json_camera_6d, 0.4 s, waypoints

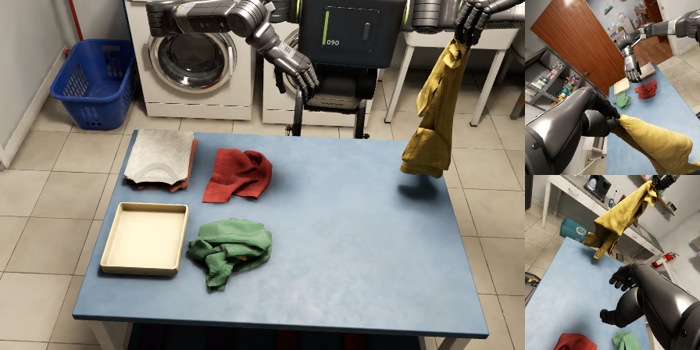R 84 -212 1221, 9 71 70, 93 18 -31, 53, tips 14 13 124, 21 81 125, 4 80 126, -12 80 121, -27 83 109. L 429 -298 1035, -23 69 69, 96 3 28, 0, tips 15 -42 125, 22 -54 126, 5 -51 125, -13 -47 122, -28 -49 109. Base. Camera 1034, 2 -69 -73
{"right": {"position": [0.084, -0.212, 1.221], "rotation": [0.346, -0.681, 0.646, 0.934, 0.184, -0.307], "gripper": 0.053, "thumb": [0.014, 0.013, 0.124], "index": [0.021, 0.081, 0.125], "middle": [0.004, 0.080, 0.126], "ring": [-0.012, 0.080, 0.121], "little": [-0.027, 0.083, 0.109]}, "left": {"position": [0.429, -0.298, 1.035], "rotation": [-0.171, -0.721, 0.671, 0.959, 0.034, 0.281], "gripper": 0.000, "thumb": [0.015, -0.042, 0.125], "index": [0.022, -0.054, 0.126], "middle": [0.005, -0.051, 0.125], "ring": [-0.013, -0.047, 0.122], "little": [-0.028, -0.049, 0.109]}, "base": [0.000, 0.000, 0.000]}

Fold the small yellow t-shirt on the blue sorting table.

{"right": {"position": [0.073, -0.188, 1.239], "rotation": [0.472, -0.635, 0.612, 0.870, 0.224, -0.439], "gripper": 0.052, "thumb": [0.015, 0.013, 0.124], "index": [0.021, 0.080, 0.125], "middle": [0.004, 0.080, 0.126], "ring": [-0.012, 0.080, 0.121], "little": [-0.027, 0.083, 0.109]}, "left": {"position": [0.389, -0.296, 0.978], "rotation": [-0.237, -0.705, 0.668, 0.918, 0.062, 0.391], "gripper": 0.000, "thumb": [0.022, -0.087, 0.095], "index": [0.019, -0.027, 0.112], "middle": [0.005, -0.038, 0.118], "ring": [-0.013, -0.047, 0.122], "little": [-0.028, -0.049, 0.109]}, "base": [0.000, 0.000, 0.000]}
